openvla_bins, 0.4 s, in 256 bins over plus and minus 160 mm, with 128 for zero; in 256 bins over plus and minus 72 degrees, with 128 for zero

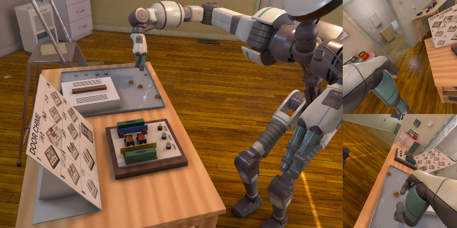R -151 -229 1457, -5 83 56, 3 56 -83, 13, tips 24 35 133, 26 81 135, 9 54 92. L 305 89 664, -5 82 57, 72 -37 59, 119, tips 22 14 152, 30 -130 154, 6 -130 154. Base. Camera 732, 5 -82 -57

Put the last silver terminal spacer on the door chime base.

127 120 182 128 111 117 27 128 128 128 128 128 128 128 128 128 128 128 128 128 128 128 255 128 128 128 128 128 128 128 128 128 128 128 128
